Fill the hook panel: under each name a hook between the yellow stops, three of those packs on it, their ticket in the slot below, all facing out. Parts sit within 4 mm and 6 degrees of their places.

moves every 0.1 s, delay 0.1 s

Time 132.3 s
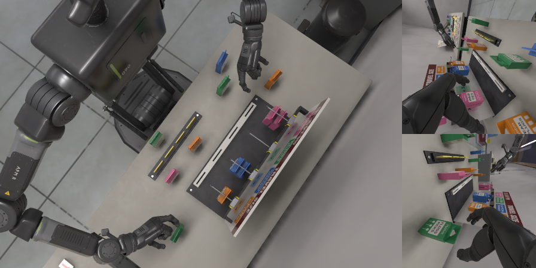C583 R471784202564567463550500587069t515504625i524589625m506589626r490540566l478539560e367721229 L547774337553575460560500580096t515512623i524394624m507393625r490460565l479461559e527711447

hold
hold
R501499501
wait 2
R501500500
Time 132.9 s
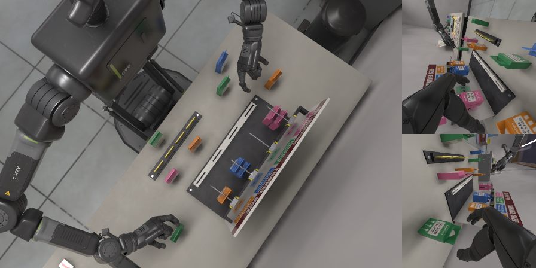C583 R471784202564567463550500587069t515504625i524589625m506589626r490540566l478539560e367721229 L547774337553575460560500580096t515512623i524394624m507393625r490460565l479461559e527711447

hold
hold
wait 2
R503513499500499500500
R506527497500498500500
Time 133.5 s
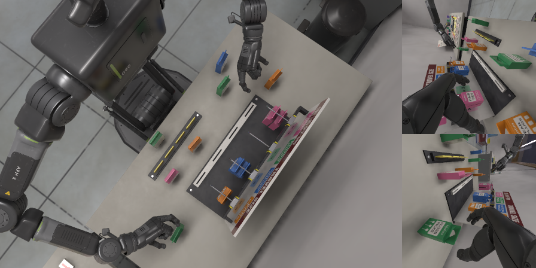C583 R471784202564567463550500587069t515504625i524589625m506589626r490540566l478539560e367721229 L547774337553575460560500580096t515512623i524394624m507393625r490460565l479461559e527711447

R508536495
R509535494t500502500i500498500m500497500e518528505
R507529496t500508500i500492500m500492500e516521503
R505518498t500501500i500499500m500499500
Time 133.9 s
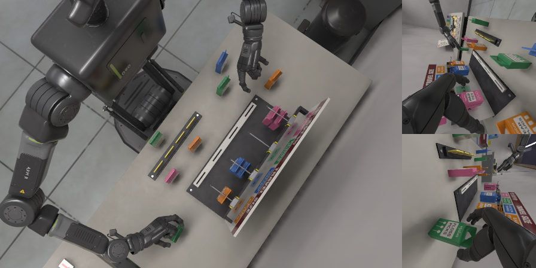C583 R475798200565567464548500587067t515505625i524588625m506587626r490540566l478539560e373733231 L547774337553575460560500580096t515512623i524394624m507393625r490460565l479461559e527711447

R503509499t500505500i500498500m500498499r500500499l500500499
R501503500t500501500i500498500m500497500r500501500l501500500
Rt500503500i500495500m500495500r500500501
Rt500504500i500495500m500495500r500500501
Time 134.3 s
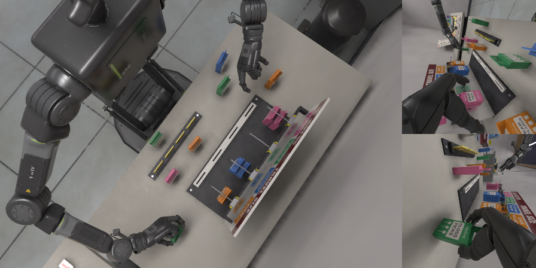C583 R476802200565567464549500587058t515510625i524584626m506583625r490540566l479539559e376736232 L547774337553575460560500580096t515512623i524394624m507393625r490460565l479461559e527711447

Ri500496500
Rt500499500
Rt500504500m500497500r500500499l500500499
Rt501510499i499496499m500495499r500500497l500500498
Rt501516498i499494499m500494499l500500497
